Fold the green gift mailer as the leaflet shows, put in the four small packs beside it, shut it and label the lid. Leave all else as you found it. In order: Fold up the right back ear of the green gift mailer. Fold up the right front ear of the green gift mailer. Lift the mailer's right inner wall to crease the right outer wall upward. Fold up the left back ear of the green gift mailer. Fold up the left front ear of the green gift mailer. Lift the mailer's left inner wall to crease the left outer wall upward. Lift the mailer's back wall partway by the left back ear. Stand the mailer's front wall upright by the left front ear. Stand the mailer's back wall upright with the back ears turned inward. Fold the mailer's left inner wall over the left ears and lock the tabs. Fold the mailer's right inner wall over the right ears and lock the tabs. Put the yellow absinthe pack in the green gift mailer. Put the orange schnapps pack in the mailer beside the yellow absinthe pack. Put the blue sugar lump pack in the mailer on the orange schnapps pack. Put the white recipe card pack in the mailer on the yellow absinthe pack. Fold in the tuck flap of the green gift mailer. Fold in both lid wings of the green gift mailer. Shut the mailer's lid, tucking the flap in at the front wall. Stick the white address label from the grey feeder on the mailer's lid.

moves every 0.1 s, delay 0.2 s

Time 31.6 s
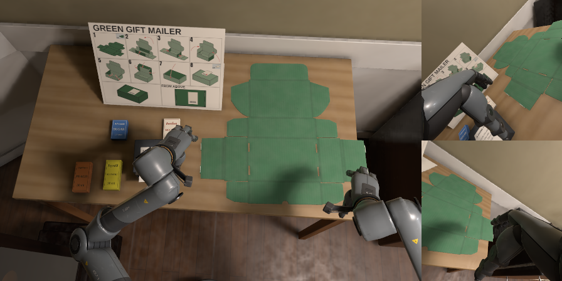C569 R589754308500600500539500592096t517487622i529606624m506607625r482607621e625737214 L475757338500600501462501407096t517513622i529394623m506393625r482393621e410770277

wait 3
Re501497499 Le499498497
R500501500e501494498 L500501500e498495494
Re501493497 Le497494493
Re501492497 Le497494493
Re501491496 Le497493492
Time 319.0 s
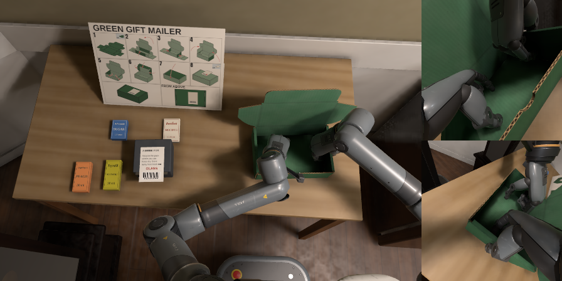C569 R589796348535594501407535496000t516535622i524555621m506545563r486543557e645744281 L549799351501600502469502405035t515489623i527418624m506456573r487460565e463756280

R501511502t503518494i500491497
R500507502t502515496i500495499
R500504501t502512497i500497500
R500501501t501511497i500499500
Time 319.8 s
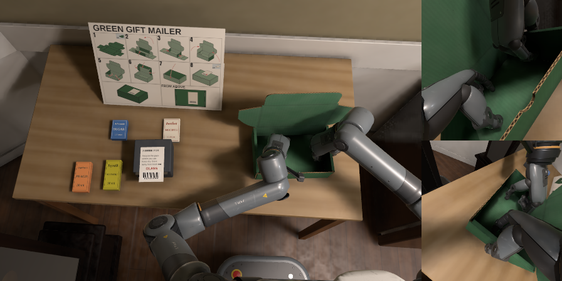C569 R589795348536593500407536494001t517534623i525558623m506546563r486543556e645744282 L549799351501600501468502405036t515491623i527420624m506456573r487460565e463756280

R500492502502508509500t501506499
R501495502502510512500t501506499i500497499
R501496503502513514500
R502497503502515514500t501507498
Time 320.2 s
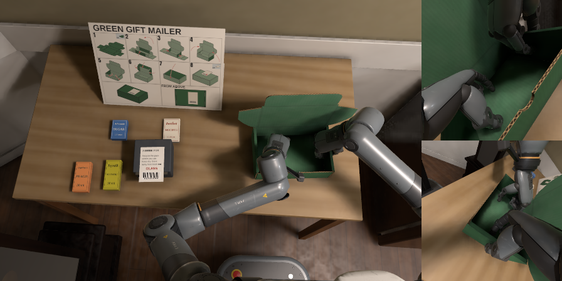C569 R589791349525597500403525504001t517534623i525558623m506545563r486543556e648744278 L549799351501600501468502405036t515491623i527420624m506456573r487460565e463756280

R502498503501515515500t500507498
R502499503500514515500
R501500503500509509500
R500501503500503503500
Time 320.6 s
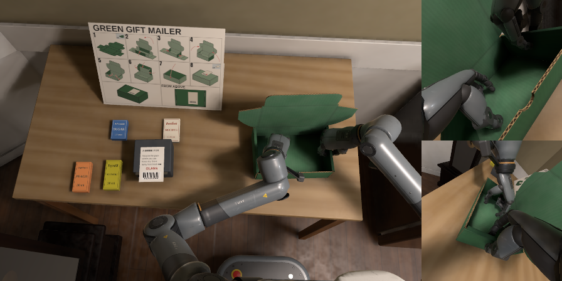C569 R590789349504600500403504526000t517535623i524557622m506545563r486543556e651748269 L549799351501600501468502405036t515491623i527420624m506456573r487460565e463756280

hold
hold
R499503502t502508498i500497499
R499506502t502510497i500495498
R499508502
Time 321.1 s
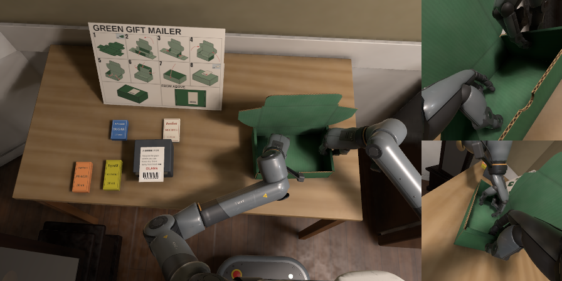C569 R590789349498600500405498531000t516535623i524557622m506545563r486543556e652750266 L549799351501600501468502405036t515491623i527420624m506456573r487460565e463756280

R499510502
R499512502i500496499
R499513501
R499515501
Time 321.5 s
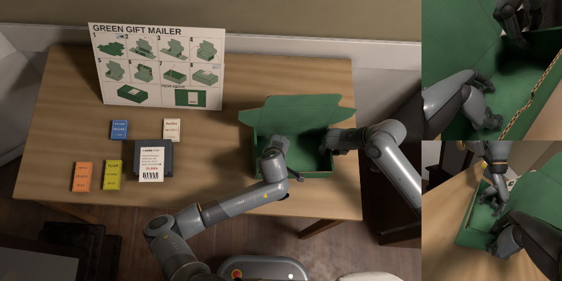C569 R590790350498600501405498531000t516536623i524556622m506545563r486543556e652750265 L549799351501600501469502405036t515490623i527419624m506456573r487460565e463756280

R500516501
R500516501t502511497i500498500
Rm500500502
hold
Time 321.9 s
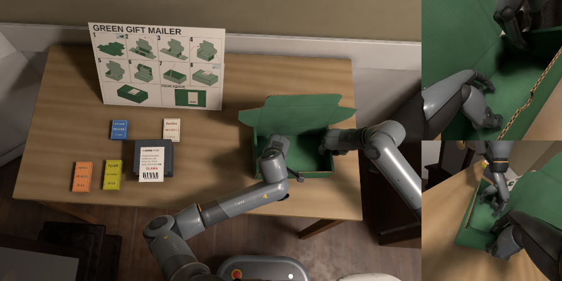C569 R589791350498600502405497531000t516535623i524555622m506545561r486543556e652750265 L549799351501600501469502405035t515489623i527419624m506456573r487460565e463756280

hold
R500513501t502509497m500500502
R500511501t501503500i500499500m500500501 Lm500500501
R500508501t500499500i500501500 Li500499500r500500501
R500506501t500499500 Lt501500501m500500502
R500504501t500498500i500502500
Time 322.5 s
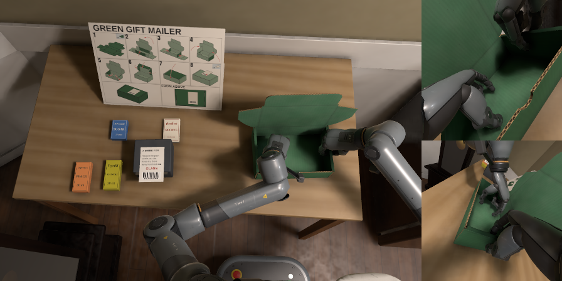C569 R589791350498600502405497531000t516534623i524555623m506545561r486543556e652750265 L549799351501600501469502405035t515489623i527419624m506456573r487460565e463756280

R501502501i500503500 L497513501t502500501
R501500501t501493500i501508501m500500502r500499502 L497503500i500498501
R500495502t501486500i501515502m500498508r500499504 L497490500t502499501
R500480501t501488500m500499507r500497508 L498469501
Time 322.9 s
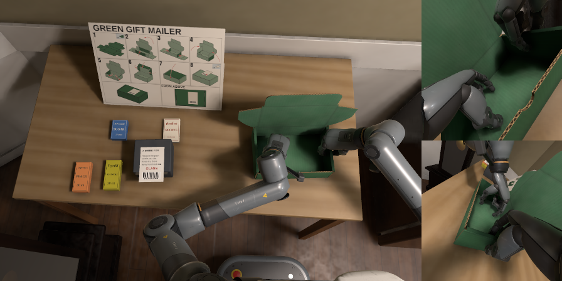C569 R589791350498600501405498531003t515532624i524557623m506545562r486543556e652750265 L549799351501600501469501405036t516490623i527419624m506456575r487460566e463756280

R502464499t501493500i501509501m500499508r500499506 L498451500502501500500i500501500
R509456493m500500506r500499505 L492448496501507500500t499500500e485482511
R517458487499501499500m500500505r500500503 L484455493500513500500
R526465480499501499500 L476469491499519501500
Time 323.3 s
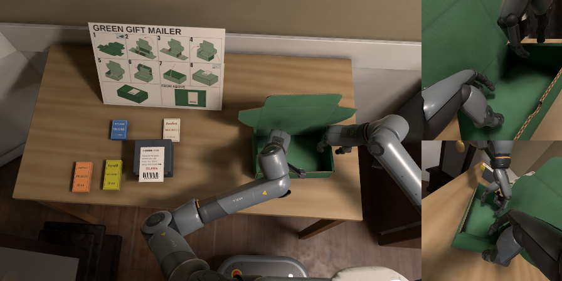C569 R589783350498600500405498531022t516519624i526571624m506544570r487541563e653748267 L548787351501600502468502405036t518489624i527417625m506456575r487460566e462754282

R530472476499501499500i500501500 L471481489499524501500
R521485483 L469487488499526500500
R508496493500500499500 L468488487499526500500
R501501500r500499501 L468489488499526500500
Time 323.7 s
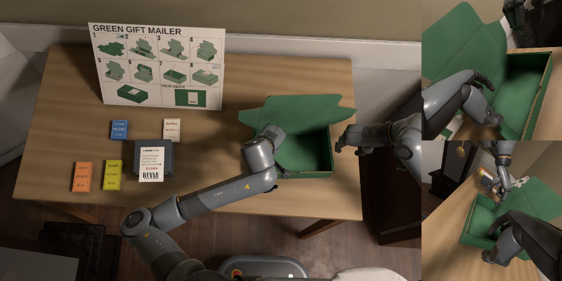C569 R599767343499600500405499532023t517519624i526573625m506544574r487541566e661742261 L539773348500600502445502417036t517489624i527418625m506456575r487460566e449744281

L468490489498526500500
L468490488498526501500
L471489488499524500500
L482493492499515500500
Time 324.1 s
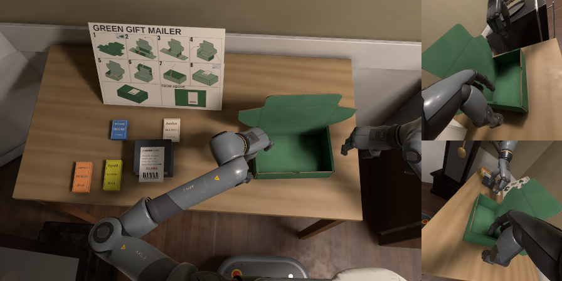C569 R601765341500600500405500532023t517519624i526574625m506544574r487540567e662741259 L525768342500600501418501443036t517489624i527418625m506456575r487460566e434731274

L493498498499506500500
hold
hold
hold
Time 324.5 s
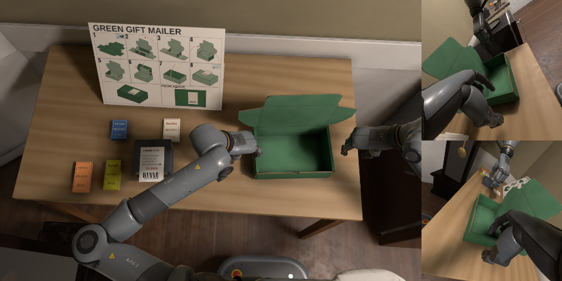C569 R601765341500600500405500532023t517519624i526574625m506544574r487540567e662741259 L518765339500600500407500464036t517489624i527418625m506456575r487460566e430723270

L500500499
R500499499 L500500499
R500499498 L500500498
R500499498
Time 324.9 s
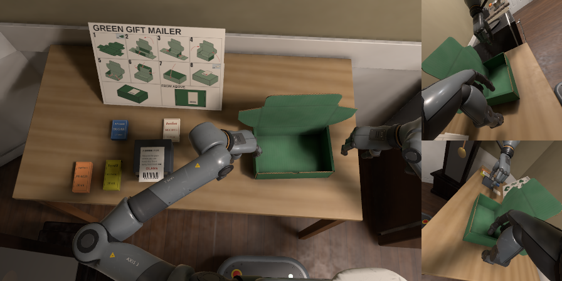C569 R601765341500600500405500532023t517519624i526574625m506544574r487540567e662741259 L518765339500600500407500464036t517489624i527418625m506456575r487460566e430723271

hold
L500499500
hold
R502500499500501500500
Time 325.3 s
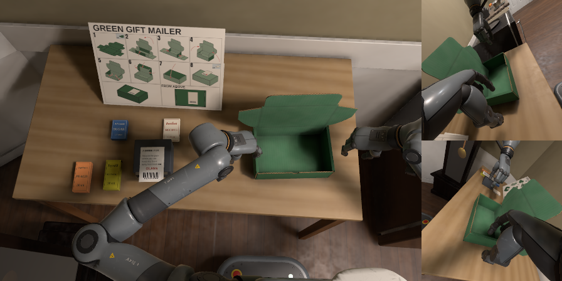C569 R601765340500600500405500532023t517519624i526574625m506544574r487540567e663741259 L518765339500600500407500464036t517489624i527418625m506456575r487460566e430723270

R514501489500505500500
R527503478500511500500
R535504471500514500500
R537503470499514500500e506499449
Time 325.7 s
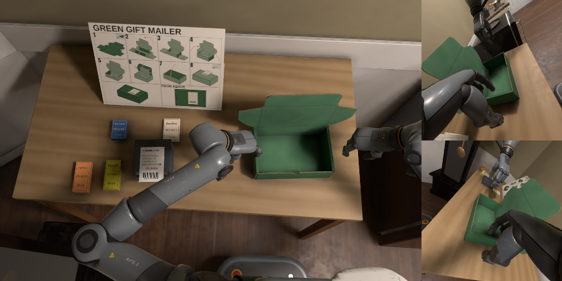C569 R604765339500600500406500535023t517519624i526574625m506544574r487540567e664741255 L517764339500600500407500464036t517489624i527418625m506456575r487460566e430723270

R536503472499514500500
R533504474499513500500
R521503483499508499500
R508501493500503499500
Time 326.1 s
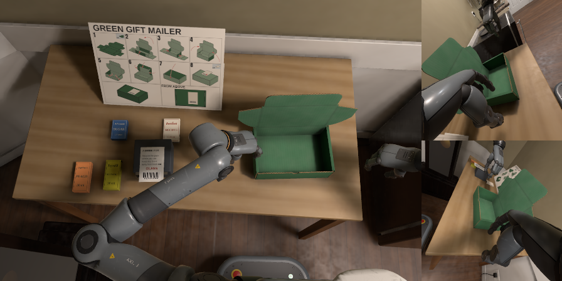C569 R619766326500600500416500554023t517519624i526574625m506544574r487540567e667740234 L518764338500600500407500464036t517489624i527418625m506456575r487460566e430723270

hold
hold
R500500501499500500500
hold
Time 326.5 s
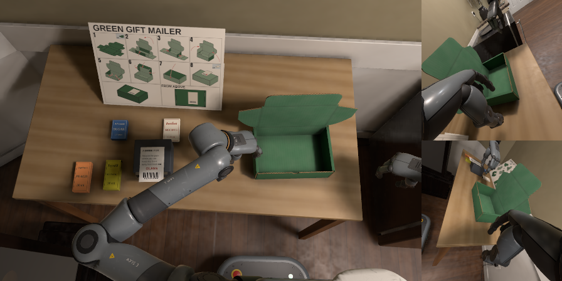C569 R625767322500600500420500560023t517519624i526574625m506544574r487540567e666740225 L518764339500600500407500464036t517489624i527418625m506456575r487460566e430723270

B497500496
B487500484
R500500499 L500500499 B477501469
R501499495 L501498496 B474501463
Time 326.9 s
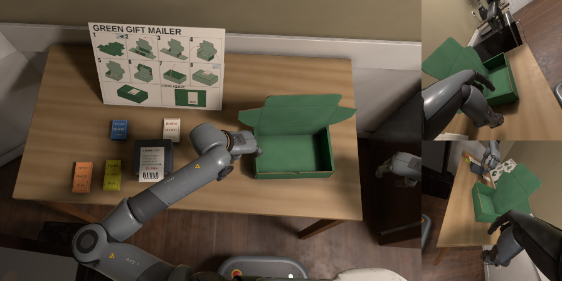C569 R625767322500600499420501560023t517519624i526574625m506544574r487540567e666740225 L518764338500600500407500464036t517489624i527418625m506456575r487460566e430723270

B481501473
hold
R498502507
hold
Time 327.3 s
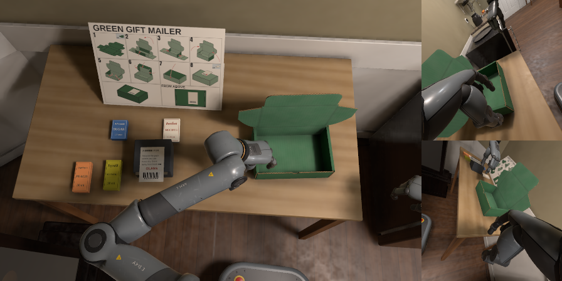C569 R633767303500600500426500567023t517519624i526574625m506544574r487540567e666740205 L528764330500600501404500473036t517489624i527418625m506456575r487460566e434723272

hold
R501498496
hold
hold
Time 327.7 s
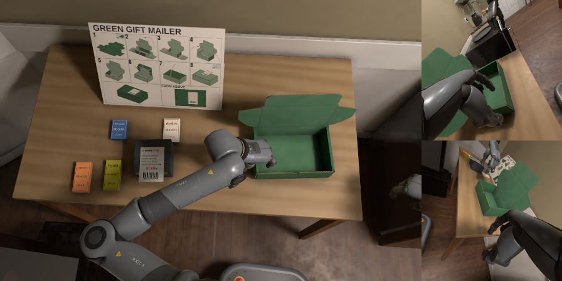C569 R632768306500600499426501567023t517519624i526574625m506544574r487540567e666740206 L527765332500600500404500472036t517489624i527418625m506456575r487460566e434723271

hold
L499501501
hold
L489500499501501500500t500506500i500494500
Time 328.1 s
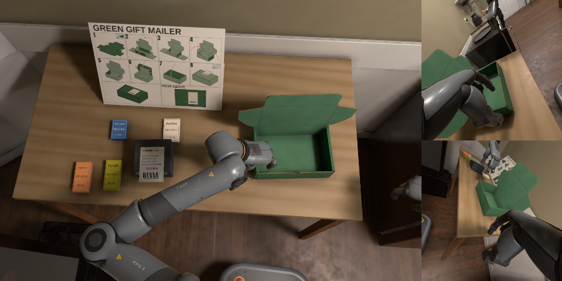C569 R633767305500600499426501567023t517519624i526574625m506544574r487540567e666740206 L528764331500600500404500472036t517489624i527418625m506456575r487460566e434723271

L465502501503503500500t500512500i501489500
L444503502504504500500t500512500i501489500
L436503501505504501500
L437503501505504501500
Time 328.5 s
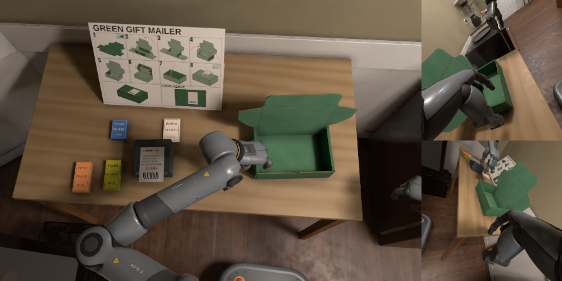C569 R633767305500600499426500567023t517519624i526574625m506544574r487540567e666740206 L521765331500600502403500474044t517494624i527412625m506456575r487460566e431720267

L439504502504505501500
L439504502504505501500
L438504503505504501500
L437504502505504501500
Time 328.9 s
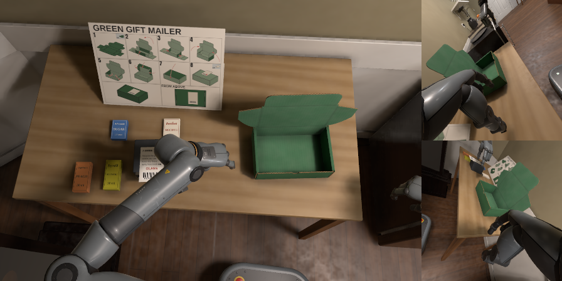C569 R633767305500600499426500567023t517519624i526574625m506544574r487540567e666740206 L494766332500600510402501481055t516502624i528406625m506456575r487460566e424705251

L437504501504505501500
L437504502504505501500
L437504502504504502500
L437504502504504502500e500511494
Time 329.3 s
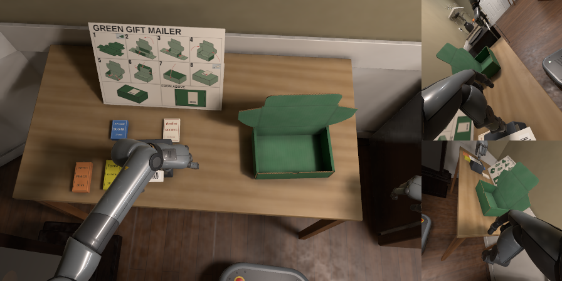C569 R633767305500600499426500567023t517519624i526574625m506544574r487540567e666740206 L468768333500598517401502488055t516502624i528406625m506456575r487460566e422703241

L437504502504504501500e501511500
L437504502504505501500e501510506
L437506501504505501500e502510510
L443513502504504501500e503514515
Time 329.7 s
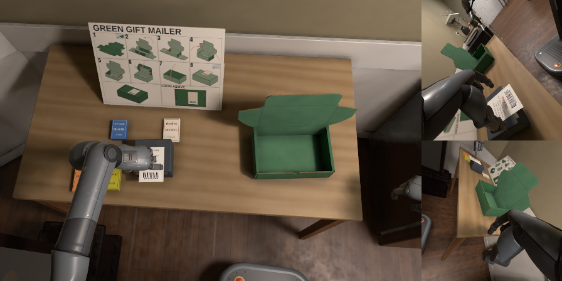C569 R633767305500600499426500567023t517519624i526574625m506544574r487540567e666740206 L441769334500597525400501494055t516502624i528406625m506456575r487460566e422709238

L455528501503503501500
L471532501
L487519501500501501500
L497506500500500501500
